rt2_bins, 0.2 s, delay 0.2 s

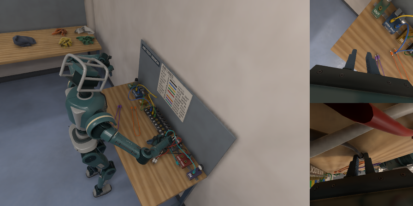R 414 -254 16, -36 62 -70, -86 -51 0, 16. L 332 383 284, 25 14 -96, 47 -88 -1, 27. Base. Camera -141 -937 1344, 44 56 -70, 85 -51 13

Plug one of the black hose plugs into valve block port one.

0 128 131 146 128 128 128 254 128 128 128 128 128 128 193 128 128 128
